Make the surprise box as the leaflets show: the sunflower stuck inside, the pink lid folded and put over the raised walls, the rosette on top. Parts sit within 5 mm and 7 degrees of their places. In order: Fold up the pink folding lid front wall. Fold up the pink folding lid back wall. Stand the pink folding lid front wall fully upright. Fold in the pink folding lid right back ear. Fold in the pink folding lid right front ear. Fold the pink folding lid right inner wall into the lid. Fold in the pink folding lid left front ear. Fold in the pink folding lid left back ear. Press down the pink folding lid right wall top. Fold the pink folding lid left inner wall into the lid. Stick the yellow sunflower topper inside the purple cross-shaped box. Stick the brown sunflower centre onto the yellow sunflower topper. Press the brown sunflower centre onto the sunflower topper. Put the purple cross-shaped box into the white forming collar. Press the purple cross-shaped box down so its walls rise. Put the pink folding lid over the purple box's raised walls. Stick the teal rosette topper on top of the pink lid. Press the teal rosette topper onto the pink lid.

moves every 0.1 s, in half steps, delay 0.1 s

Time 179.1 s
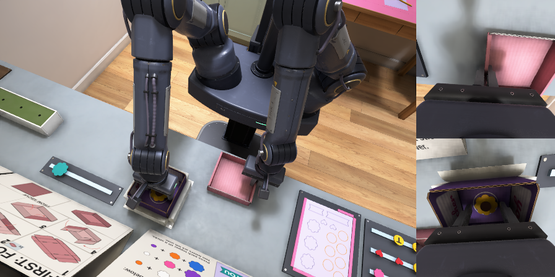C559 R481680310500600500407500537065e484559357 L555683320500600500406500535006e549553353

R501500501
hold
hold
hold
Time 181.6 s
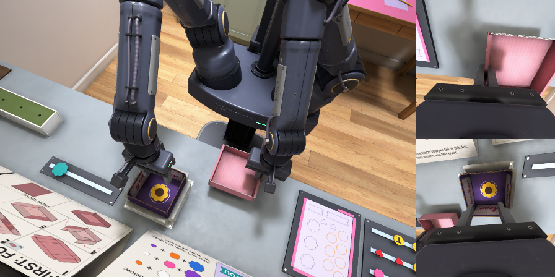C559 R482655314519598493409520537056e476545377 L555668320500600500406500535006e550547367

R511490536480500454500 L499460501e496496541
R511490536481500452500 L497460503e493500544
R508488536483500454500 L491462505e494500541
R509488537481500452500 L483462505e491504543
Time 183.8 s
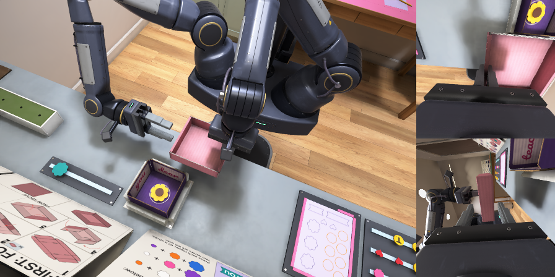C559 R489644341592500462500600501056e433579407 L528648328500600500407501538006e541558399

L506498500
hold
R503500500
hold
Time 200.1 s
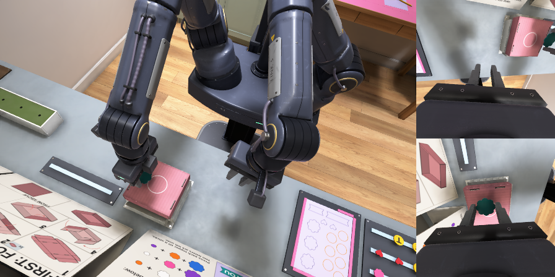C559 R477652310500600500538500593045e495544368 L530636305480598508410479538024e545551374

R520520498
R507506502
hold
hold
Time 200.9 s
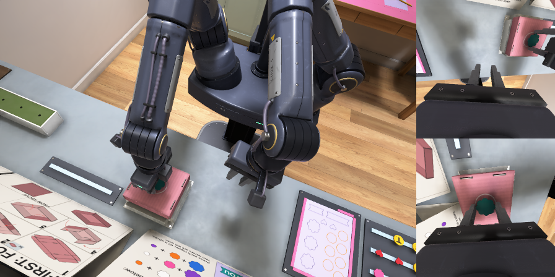C559 R481660309500600500538500592045e496547364 L530636305480598508410479537024e545551374

hold
R501500501
hold
hold
R501498501500500500513
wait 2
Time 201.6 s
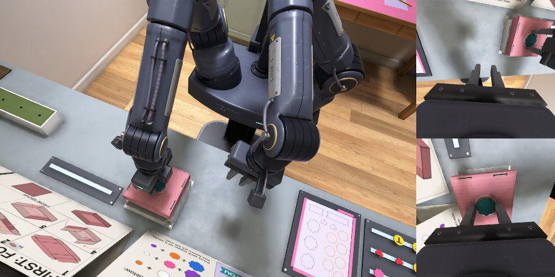C559 R481661309500600500538500592045e496548364 L530636305480598508410479538024e545551374

hold
hold
hold
R503494503
R504486507
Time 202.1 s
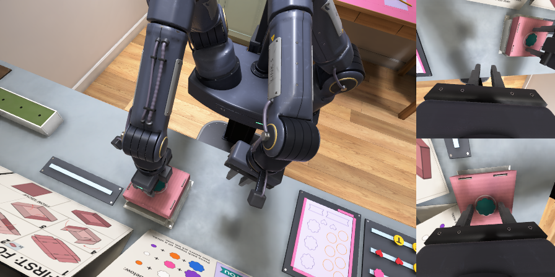C559 R481661309500600500538500592058e496548364 L530636305480598508410479538024e545551374

R512484522
R520492544
R519502545
R510510526
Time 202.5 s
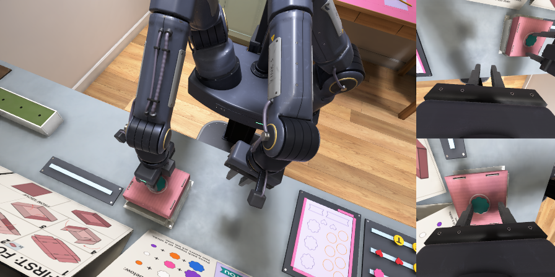C559 R483659314500600500538500592058e497544368 L530636305480598508410479538024e545551374

R503510506
hold
R501500501
R501494501
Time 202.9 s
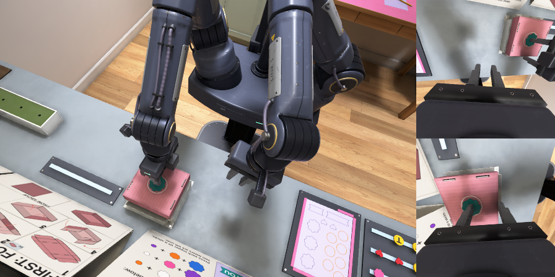C559 R484660317500600500538500592058e497543369 L530636305480598508410479538024e545551374

R501478501
R500456503
R488450516
R470456538
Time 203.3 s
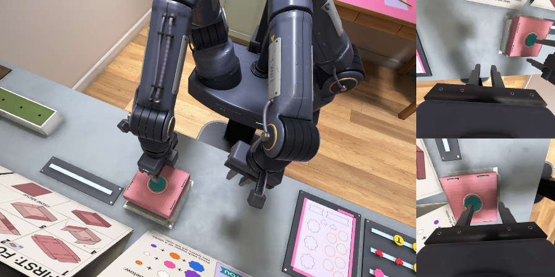C559 R483653318500600500538500593058e497540374 L531636305480598508410479538024e545551374

R454464557
R447472564
R445476565
R444476566
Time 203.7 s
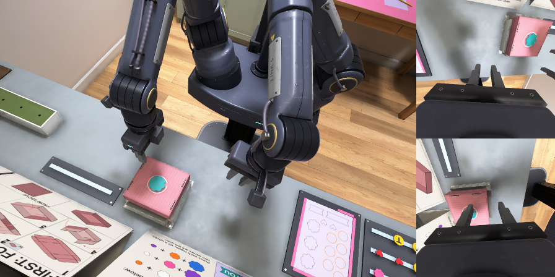C559 R471646331500600500538500593058e491535386 L530636305480598508410479538024e545551374

R458480551
R480490526
R498498507
hold
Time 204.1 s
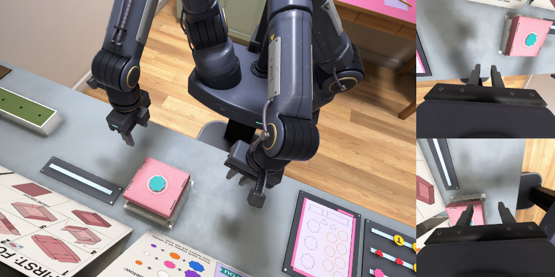C559 R465644338500600500538500593058e488533393 L530636305480598508410479538024e545551374

hold
hold
hold
hold
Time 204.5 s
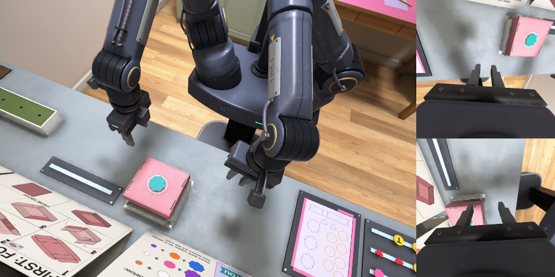C559 R466644338500600500538500592058e488533392 L530636305480598508410479538024e545551374

hold
hold
hold
hold
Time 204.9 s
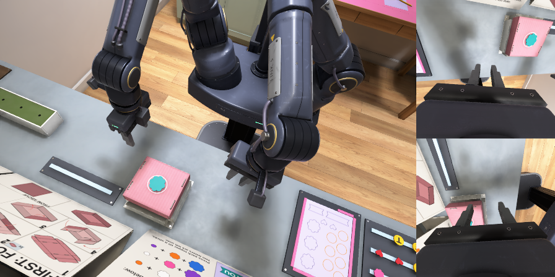C559 R466644338500600500538500592058e488533392 L530636305480598508410479538024e545551374

done
